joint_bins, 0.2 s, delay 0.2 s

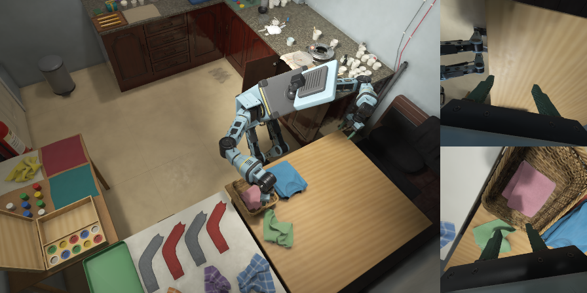R joints 137 56 -90 73 96 -98 -35, 599 -437 916, 5 7 -100, -79 61 0, 50. L joints 134 73 -84 121 113 -86 -40, 430 283 908, 0 -34 -94, 100 0 0, 79. Torso joints 278. Base. Camera 1044 -974 2361, -49 27 -83, 45 89 3

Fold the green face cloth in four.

126 124 130 123 126 131 156 114 128 128 128 128 128 128 128 184 128 128 128 128
